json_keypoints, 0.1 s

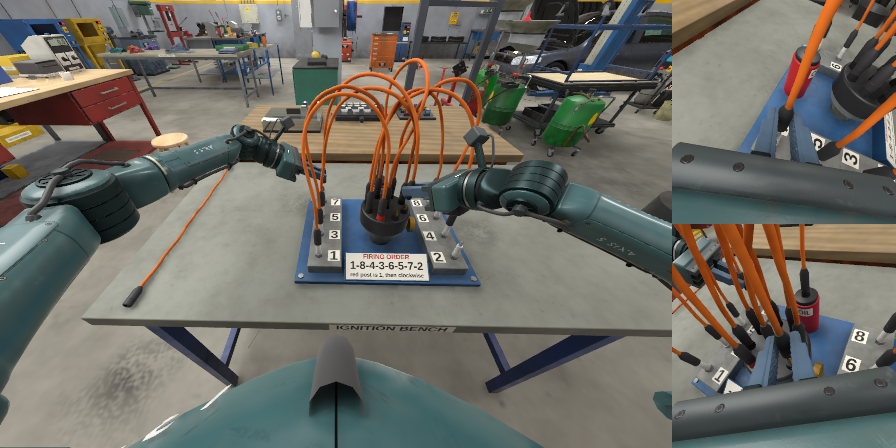R 520 -165 184, 72 49 -49, 56 -83 -1, 16. L 663 43 137, 20 -83 -52, -97 -24 0, 15. Base. Head 0 43. Camera 112 0 461, 73 0 -68, 0 -100 0
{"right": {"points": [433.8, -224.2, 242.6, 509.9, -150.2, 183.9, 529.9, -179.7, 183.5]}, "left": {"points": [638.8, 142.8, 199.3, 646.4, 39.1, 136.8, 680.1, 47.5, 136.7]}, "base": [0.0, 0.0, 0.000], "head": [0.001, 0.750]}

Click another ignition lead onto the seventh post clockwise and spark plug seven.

{"right": {"points": [433.7, -224.3, 233.3, 514.3, -156.7, 174.8, 525.6, -173.2, 174.6]}, "left": {"points": [637.8, 142.7, 189.3, 652.5, 40.9, 126.8, 671.9, 45.7, 126.7]}, "base": [-0.1, -0.1, 0.000], "head": [-0.001, 0.750]}
